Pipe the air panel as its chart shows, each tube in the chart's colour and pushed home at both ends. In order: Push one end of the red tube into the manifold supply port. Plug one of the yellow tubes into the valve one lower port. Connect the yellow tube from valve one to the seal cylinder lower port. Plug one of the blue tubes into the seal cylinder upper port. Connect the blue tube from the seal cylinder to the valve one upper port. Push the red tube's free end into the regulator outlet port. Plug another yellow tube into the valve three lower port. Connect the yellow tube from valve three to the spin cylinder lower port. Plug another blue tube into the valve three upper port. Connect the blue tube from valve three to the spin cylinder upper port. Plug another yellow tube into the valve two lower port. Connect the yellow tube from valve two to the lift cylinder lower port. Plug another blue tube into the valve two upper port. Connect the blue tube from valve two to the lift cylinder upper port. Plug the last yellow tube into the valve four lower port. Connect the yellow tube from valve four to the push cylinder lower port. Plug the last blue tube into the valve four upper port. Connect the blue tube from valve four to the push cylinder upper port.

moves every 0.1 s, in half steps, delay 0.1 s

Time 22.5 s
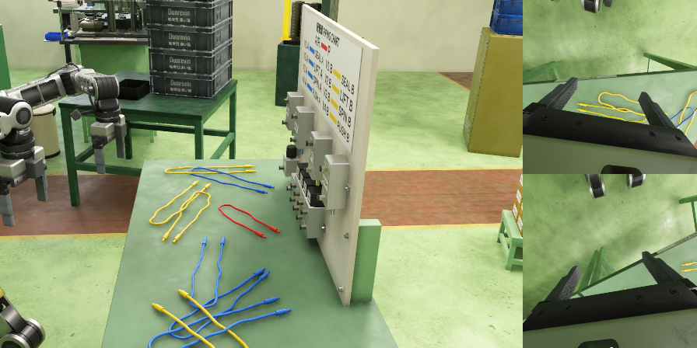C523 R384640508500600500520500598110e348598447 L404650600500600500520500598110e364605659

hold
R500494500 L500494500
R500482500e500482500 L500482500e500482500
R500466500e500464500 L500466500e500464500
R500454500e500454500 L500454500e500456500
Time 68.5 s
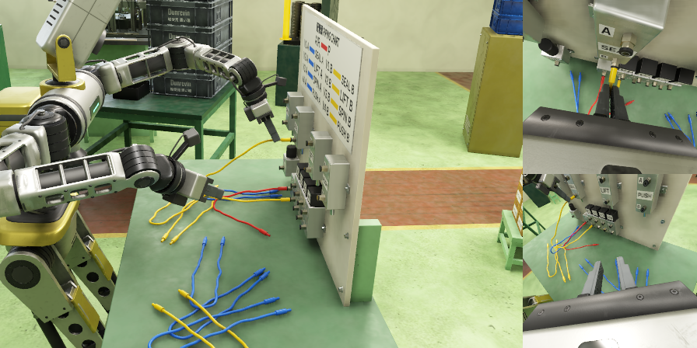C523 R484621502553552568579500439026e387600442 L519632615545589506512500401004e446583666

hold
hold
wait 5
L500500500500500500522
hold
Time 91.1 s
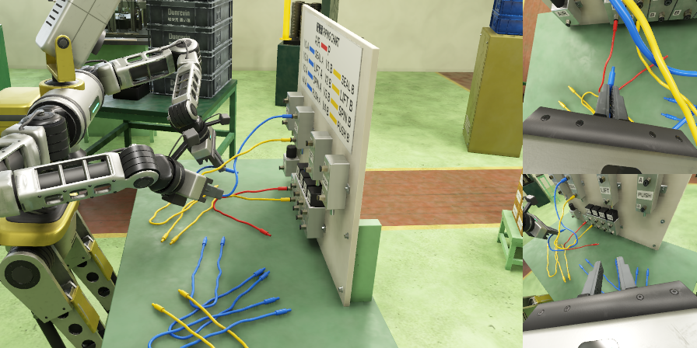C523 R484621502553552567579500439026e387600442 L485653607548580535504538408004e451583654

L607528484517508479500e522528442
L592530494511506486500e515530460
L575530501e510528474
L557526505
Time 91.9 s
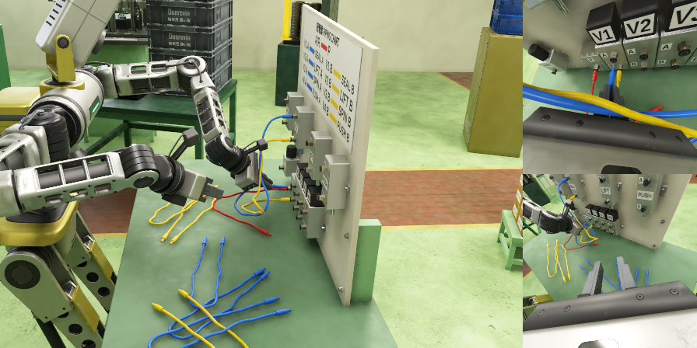C523 R484621502553552568579500439026e387600442 L515663603563566542506550414004e457593639

hold
hold
hold
L510500502501498497500
L517500503500498496500
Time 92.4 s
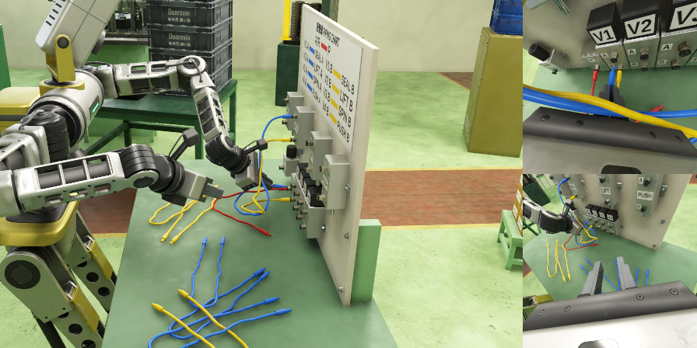C523 R484621502553552568579500439026e387600442 L516663603563565543506550414004e457592639

L516502502
L514500502499498498500
L516500502
L517498503
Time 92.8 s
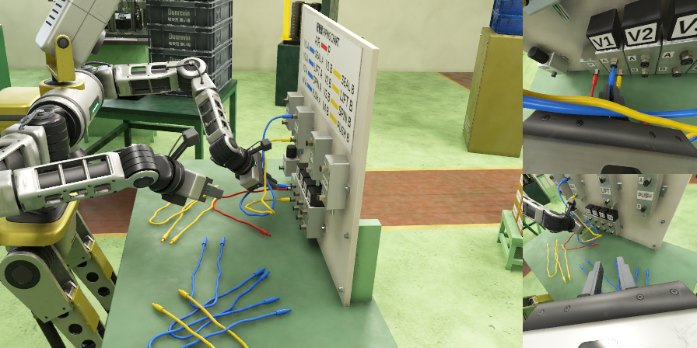C523 R484621502553552568579500439026e387600442 L519663604563564543509550414004e457594638

L515498504501502497500
hold
L513500505
hold
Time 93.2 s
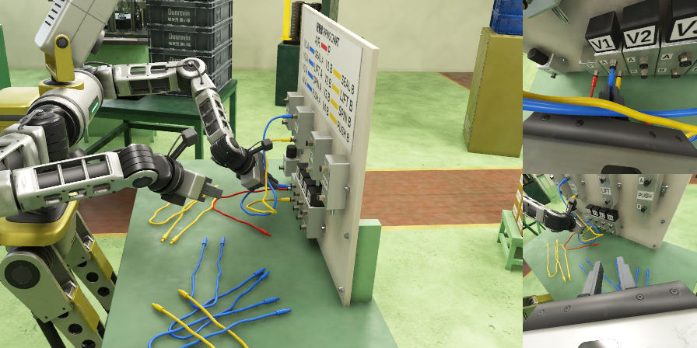C523 R484621502553552568579500439026e387600442 L519663603563564543508550414004e457594637

hold
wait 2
L497500503499500498500
L485500500500500500500
L487502501
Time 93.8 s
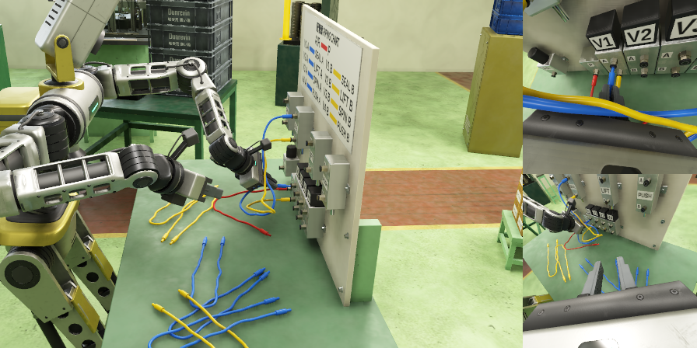C523 R484621502553552568579500439026e387600442 L518663603564564543508550414004e457594638

L491502500
hold
L500502500
L503502501
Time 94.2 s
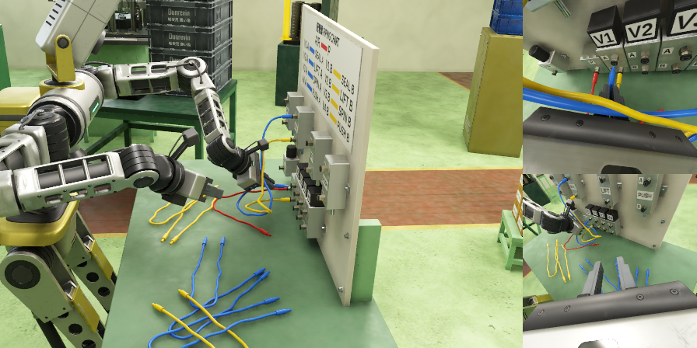C523 R484621502553552568579500439026e387600442 L517663603563564543508550414004e457593638

L505502502
L510500502
L514500502
L516500502
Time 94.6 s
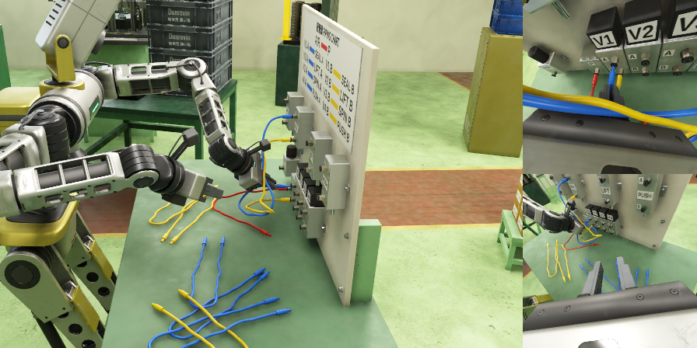C523 R484621502553552568579500439026e387600442 L518663604563564543508550414004e457594638

L517498503499500498500
L515498504
hold
L513500505
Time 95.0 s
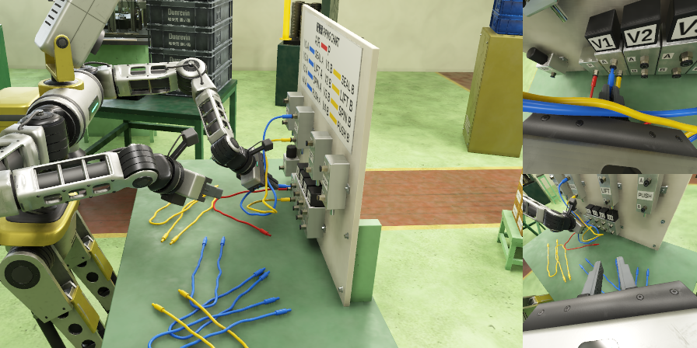C523 R484621502553552568579500439026e387600442 L519663604563565543508550414004e457594638

hold
hold
hold
hold
L497500503
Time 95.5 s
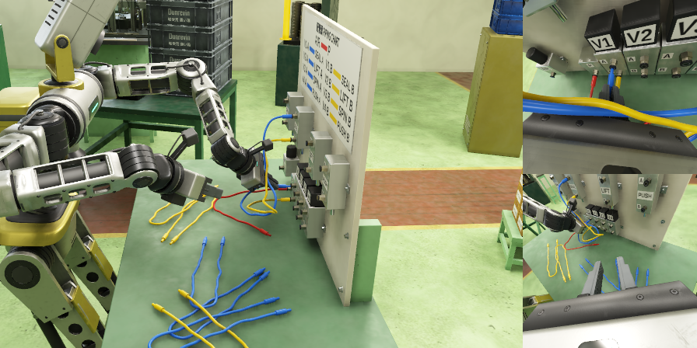C523 R484621502553552568579500439026e387600442 L519663603563565543508550414004e457594638

L485500500501500497500
L487502501
L491500500
hold
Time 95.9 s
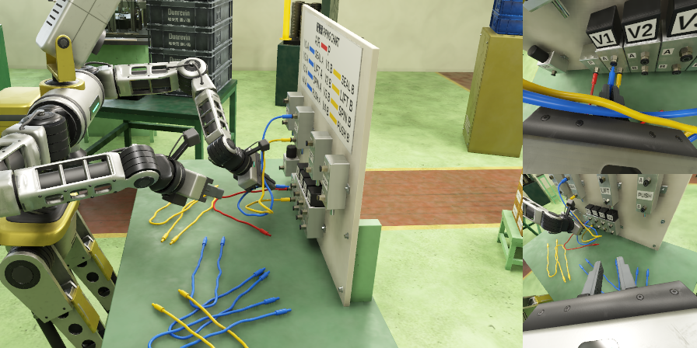C523 R484621502553552568579500439026e387600442 L517663603564564543508550414004e457594638

L502498499
L504500498
L506500499
L509500500
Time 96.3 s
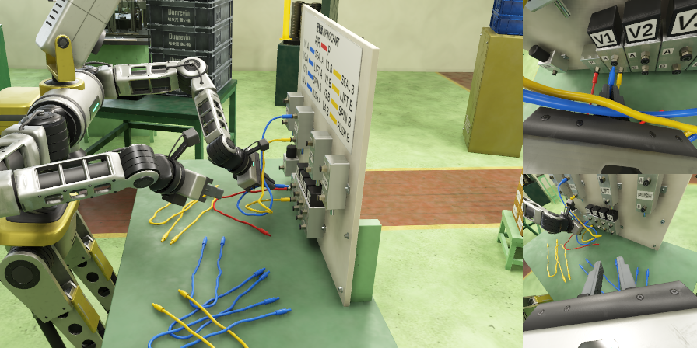C523 R484621502553552568579500439026e387600442 L517663603564564543508550414004e457594638

L512500503
L514500502
L517498503
L517498503
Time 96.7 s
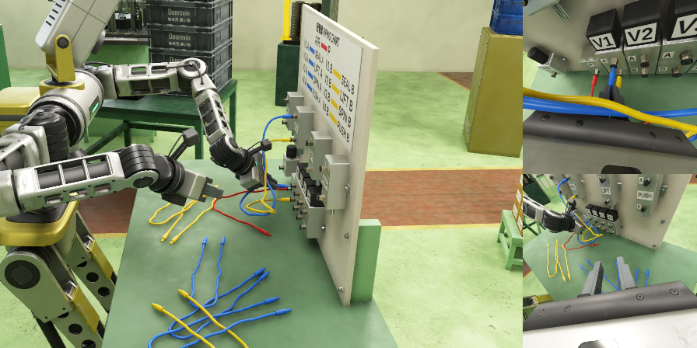C523 R484621502553552568579500439026e387600442 L519663604563564543508550414004e457594638

hold
hold
hold
hold
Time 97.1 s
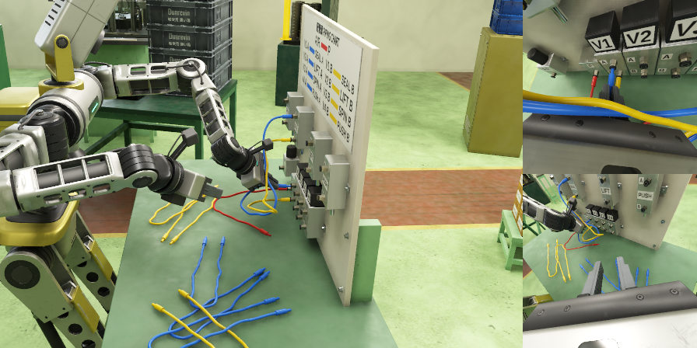C523 R484621502553552568579500439026e387600442 L519663603563565543508550414004e457594637

L514500507500500496500
hold
hold
L497502503
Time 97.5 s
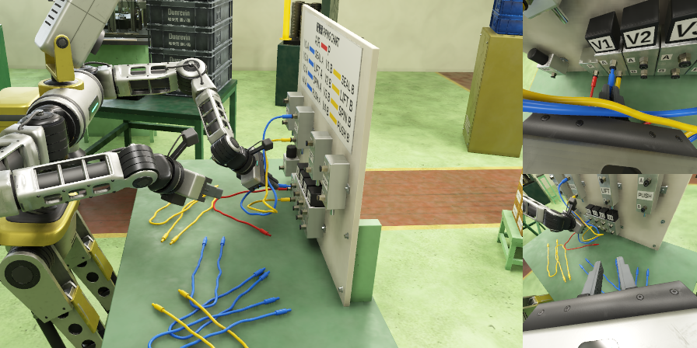C523 R484621502553552568579500439026e387600442 L519663603563564543508550414004e457594637

L485502500500500500500
L487502501
L491500500
hold
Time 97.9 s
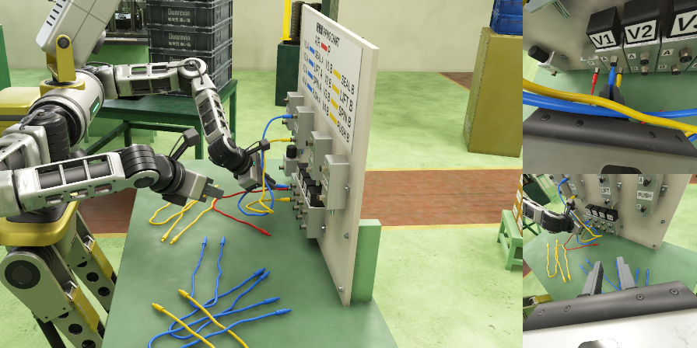C523 R484621502553552568579500439026e387600442 L517663603563564543508550414004e457594638

L501498497
L504498498
L507500501
L510500502
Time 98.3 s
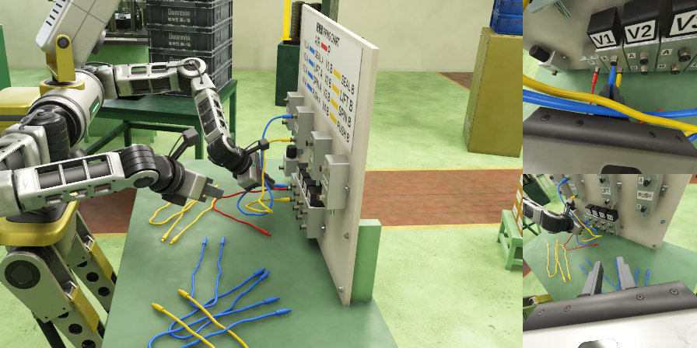C523 R484621502553552568579500439026e387600442 L517663603563564543508550414004e457594638

L512500501
L514500502
L517500503501500497500
hold
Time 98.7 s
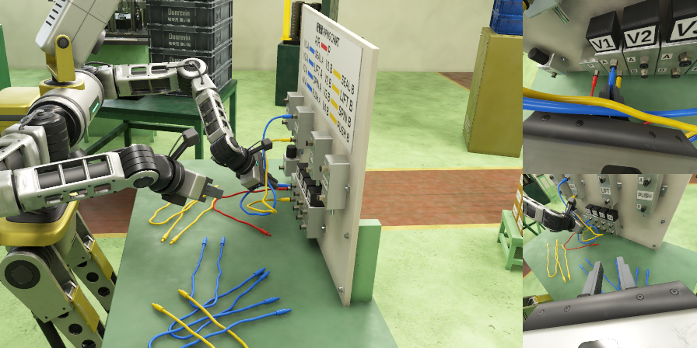C523 R484621502553552568579500439026e387600442 L519663603563564543508550414004e457594638

L508500503
L508500503
hold
hold
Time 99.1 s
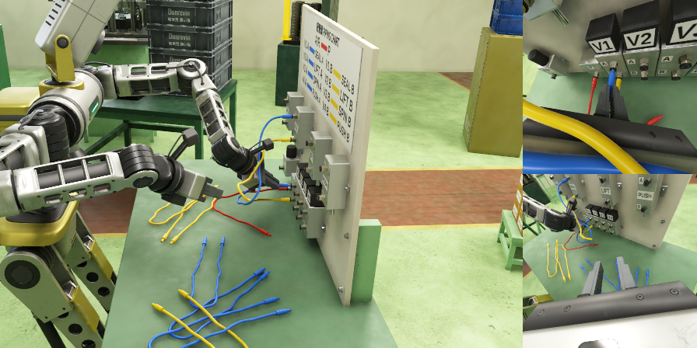C523 R484621502553552568579500439026e387600442 L520663603563564544509550414004e457594637

hold
hold
L518498505
L527498507500502496500
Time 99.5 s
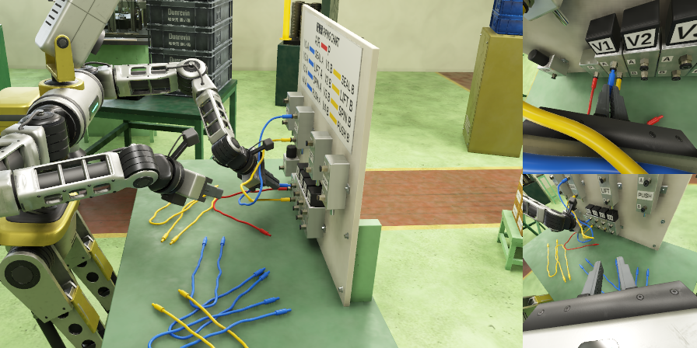C523 R484621502553552568579500439026e387600442 L520662603563564544509550414004e457594637

L533498509
L541494512501502493500e501498493
L542494514500500491500
L539494513502500490500
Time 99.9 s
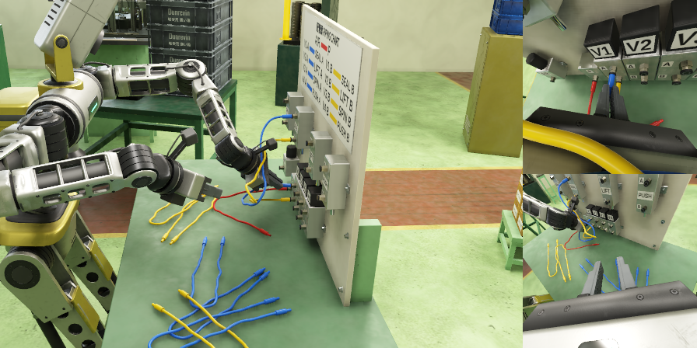C523 R483621502553552568579500439026e387600442 L523663604564564543508550414004e458595637

L539494513
hold
hold
L534494513
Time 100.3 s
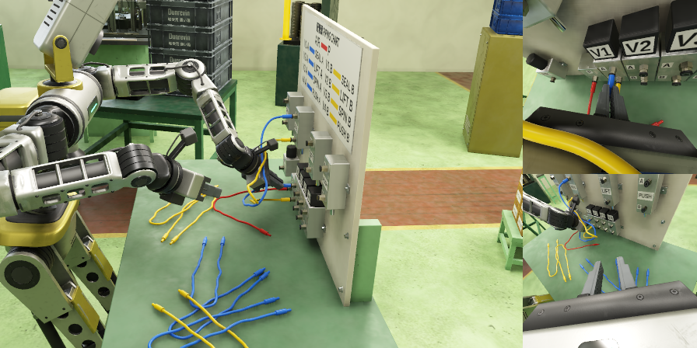C523 R483621502553551568579500439026e387600442 L523663604563564544508551414004e458595636

L524496509499502494500
L509498505499500498500
L496500502
L490500498500500500500
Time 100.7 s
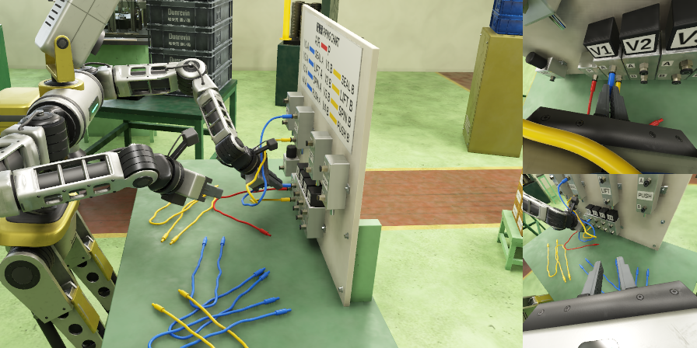C523 R484621502553552568579500439026e387600442 L522663604563565543508550414004e458594636

L493500499
hold
L500500500
L504498500
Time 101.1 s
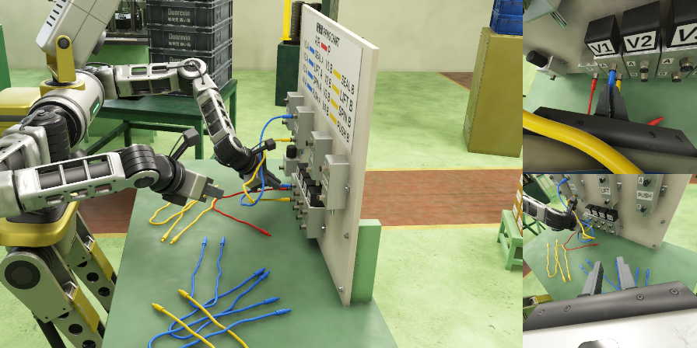C523 R484621502553552568579500439026e387600442 L521663604563564543508550414004e458594637

hold
L502498499499500498500
hold
hold
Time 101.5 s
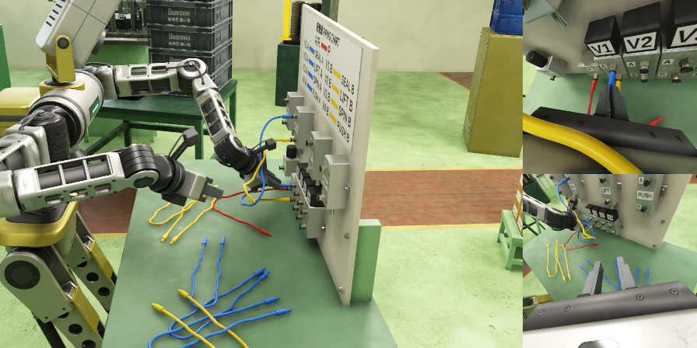C523 R484621502553552568579500439026e387600442 L522663604563564543508550414004e457594637

hold
hold
hold
L502500499502500499522
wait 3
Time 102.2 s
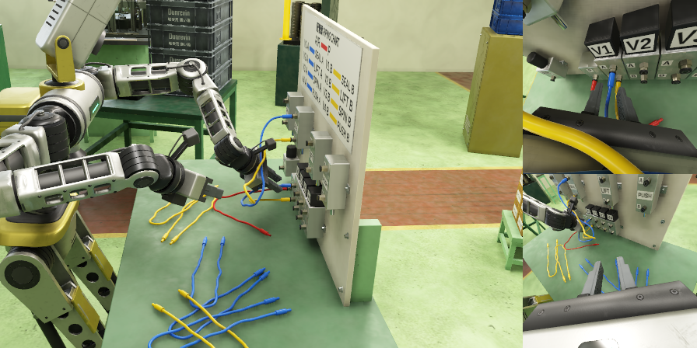C523 R484621502553552568579500439026e387600442 L522662604564564543508550414026e458594637

hold
L498500501
L488490492
L472472482
L453454473499500503500
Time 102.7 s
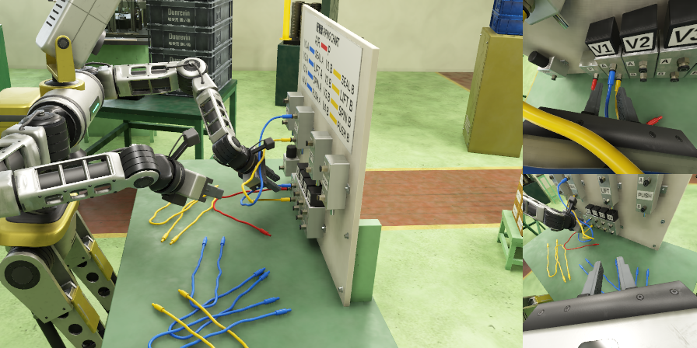C523 R484621502553552568579500439026e387600442 L520661603564564543508550414026e457593637

L434446475498498505500
L419444486500498509500
L408448504498500514500
L402452516497500519500e481454540
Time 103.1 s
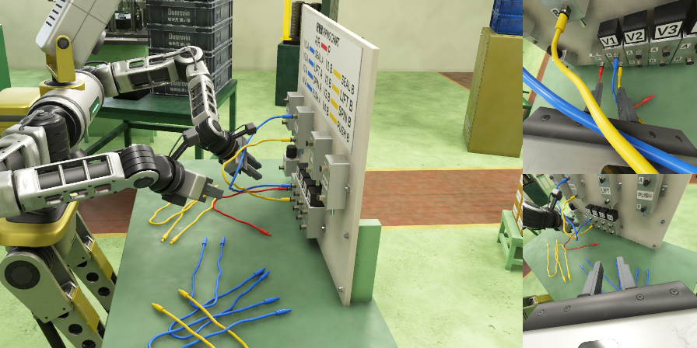C523 R484621502553552568579500439026e387600442 L505649599561567543506550413026e456586639

L399454519498498521500e479456536
L409460517499498518500
L426468516500498515500
L450478511500498511500
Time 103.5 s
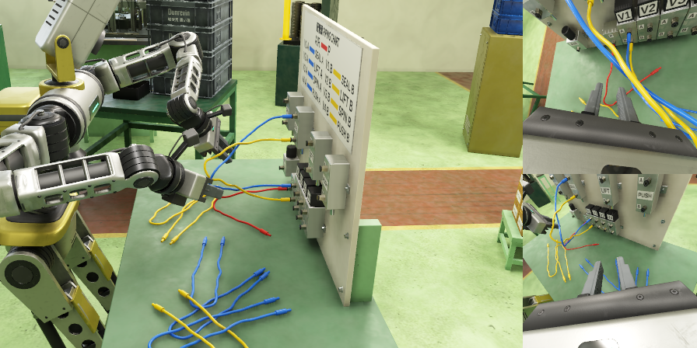C523 R484621502553552568579500439026e387600442 L484640602552575542499549413026e452577647

L478490505
hold
L500500500
hold
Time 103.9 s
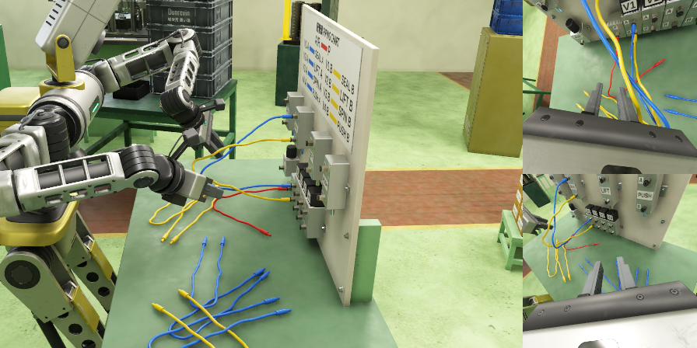C523 R484621502553552568579500439026e387600442 L480638604549577542498549413026e450575649

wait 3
L476498495497506497500
L455500492491516495500
L471520500479534492500
L501546508467548491500
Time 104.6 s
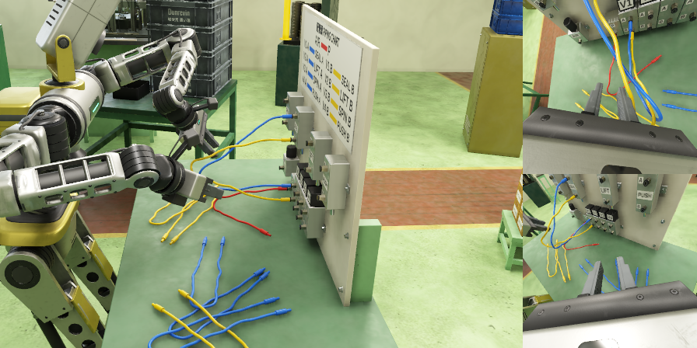C523 R484621502553552568579500439026e387600442 L475638603552577537494547412026e450574651

L524562513463556490500e436558634
L539566513461558491500e413568634
L553570515463556495500e404578618
L566576519465554500500e415588584
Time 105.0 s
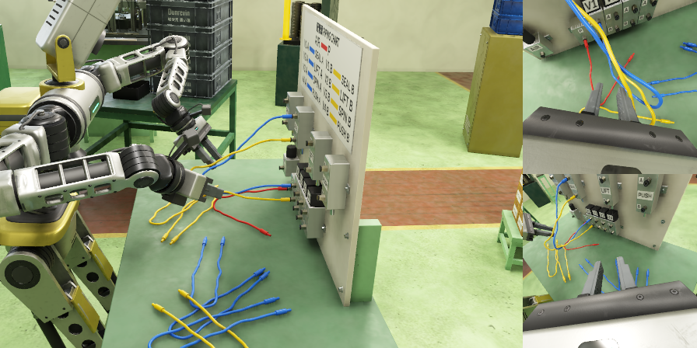C523 R484621502553552568579500439026e387600442 L479650605564577493461524411026e437586677

L581578523472544502500e455568540
L591572522477532502500
L578556513485520500500
L559538504491512500500
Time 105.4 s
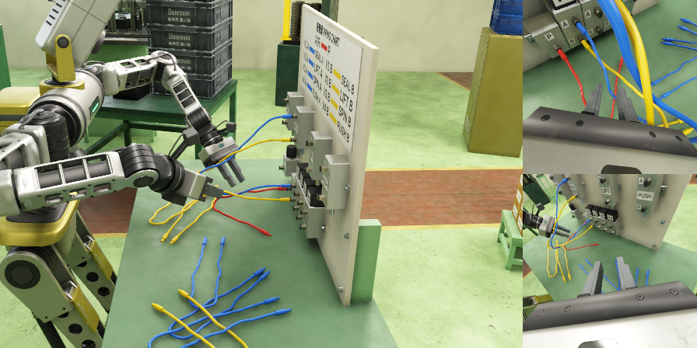C523 R484621502553552568579500439026e387600442 L495666609554572457434505425026e427599687

L546532499494508501500
L545530497496506502500
L545530493496504502500e543496459
L549530482497502499500e535526466
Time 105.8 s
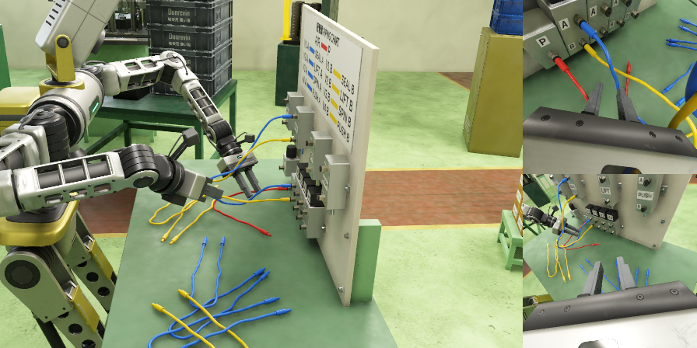C523 R484621502553552568579500439026e387600442 L506674609550570449428500431026e436597680

Re500504500 L539532476e523548474
L522520486
L507506497
hold
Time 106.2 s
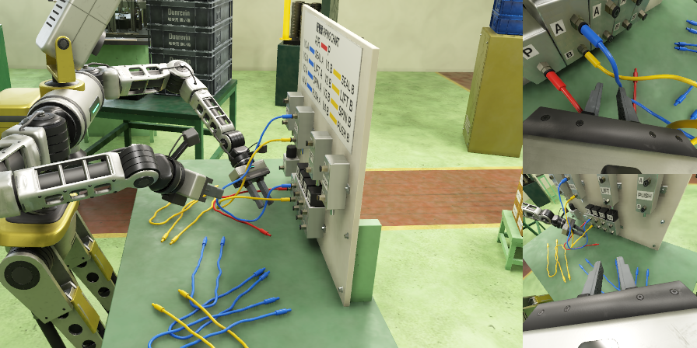C523 R484621502553552568579500439026e387600442 L513680605549569447427500432026e441604675

hold
hold
hold
hold
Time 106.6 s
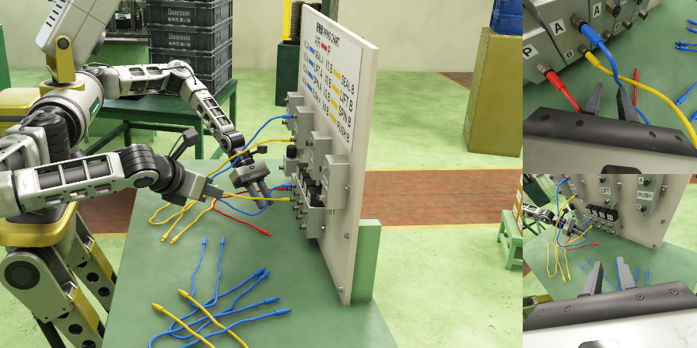C523 R484621502553552568579500439026e387600442 L514680605549569447427500431026e441604675

hold
hold
hold
hold
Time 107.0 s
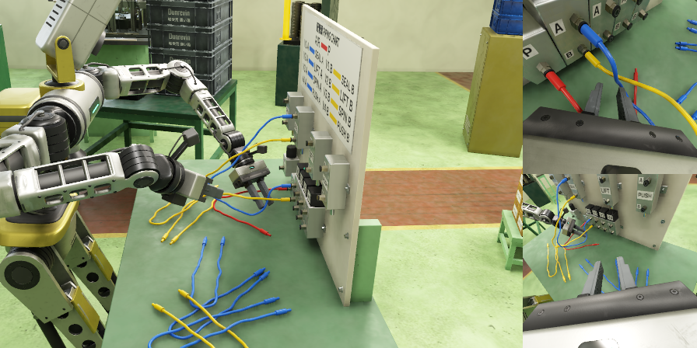C523 R484621502553552568579500439026e387600442 L514680605549569447427500431026e441604675

hold
hold
hold
hold
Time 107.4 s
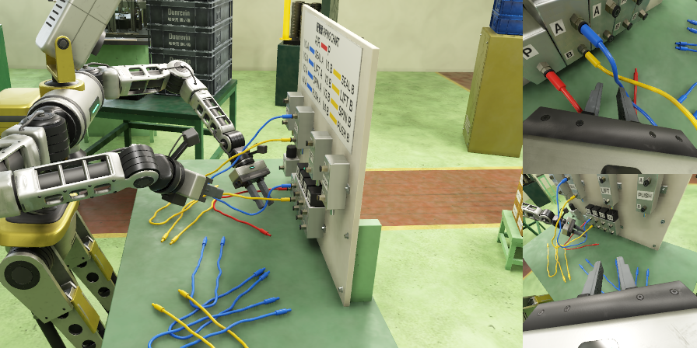C523 R484621502553552568579500439026e387600442 L514680605549569447427500431026e441604675

hold
L481502517e478508523
L459506530e461514540
L443516515
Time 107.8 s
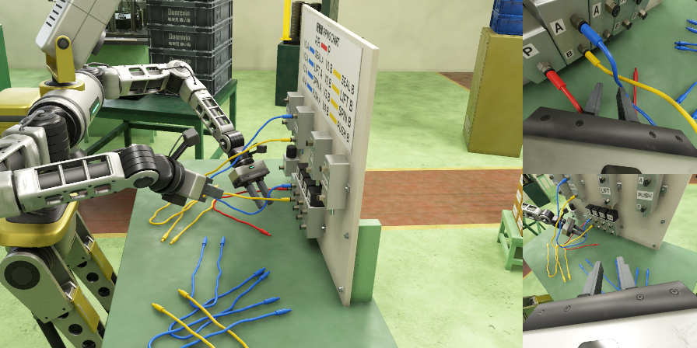C523 R484621502553552568579500439026e387600442 L512680606550569447427500431026e439604676

L441524487
L453522464
L469514457
L487506471
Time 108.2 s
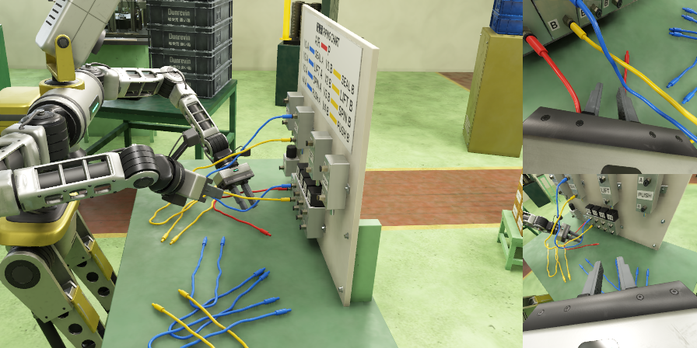C523 R484621502553552568579500439026e387600442 L501684605550569447427500431026e432612682

hold
hold
hold
hold
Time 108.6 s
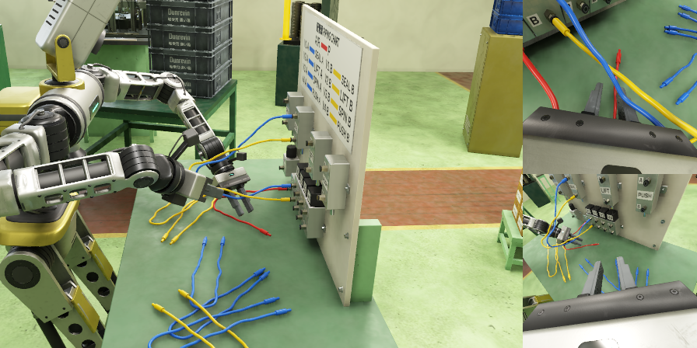C523 R484621502553552568579500439026e387600442 L499684601550569448427500431026e432615681

hold
hold
hold
L512502479500500500496
L529504456500498500500
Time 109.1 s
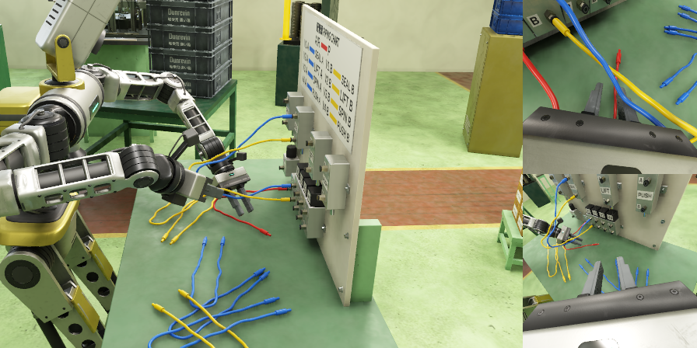C523 R484621502553552568579500439026e387600442 L499684601550569447427500431026e432615681

L538508443e542518452
L541510444500496500500e542516448
L529518458
L516526477
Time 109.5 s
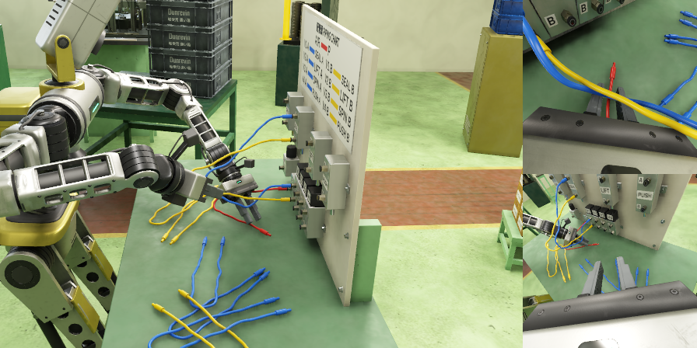C523 R484621502553552568579500439026e387600442 L506686590550569448428500430022e440618672

L507518492
hold
hold
L500502500500500500478
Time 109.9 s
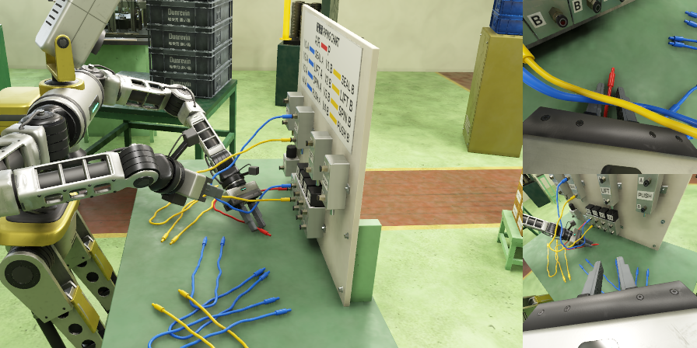C523 R484621502553552568579500439026e387600442 L508689587551569448429500430022e442621668

hold
hold
hold
hold
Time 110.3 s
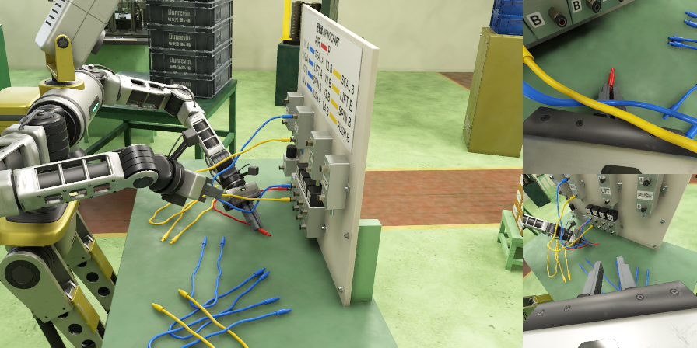C523 R484621502553552568579500439026e387600442 L508689587551569448429500430004e442621668

hold
hold
hold
hold
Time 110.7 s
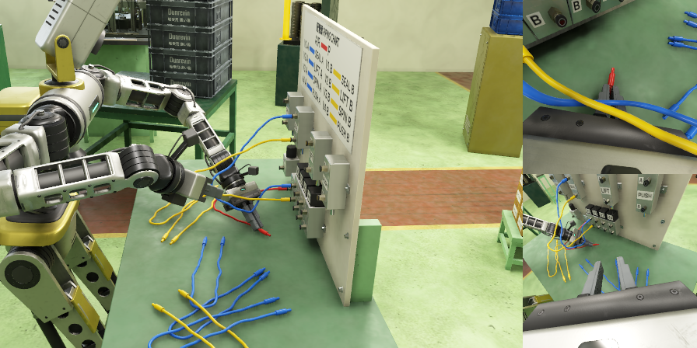C523 R484621502553552568579500439026e387600442 L508689587551569448429500430004e442621669

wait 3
L482500519
L461498540
L445496553
L440494558
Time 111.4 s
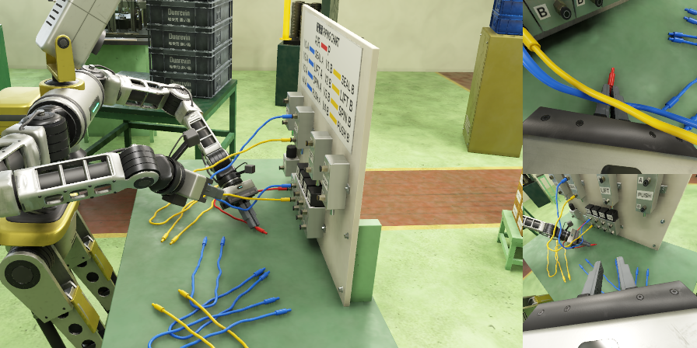C523 R484621502553552568579500439026e387600442 L506689590551569449429500430004e438622673

L438492561
L439486560500500500500e439476554
L449460562500492500500e438462552
L465432568500484500500
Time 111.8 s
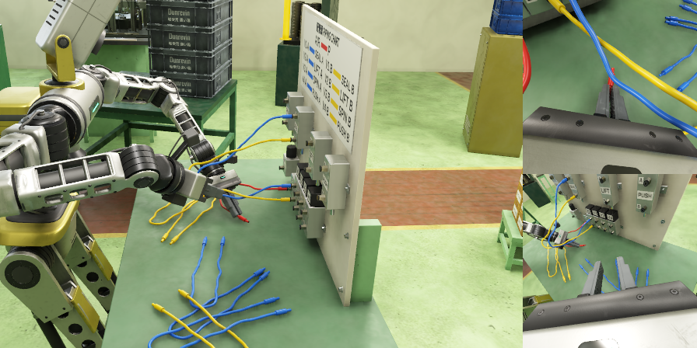C523 R484621502553552568579500439026e387600442 L491687605551569449429500430004e425619686

L486426581501472502500
L508432595500458500500
L526450607500446500500
L539466614500436500500
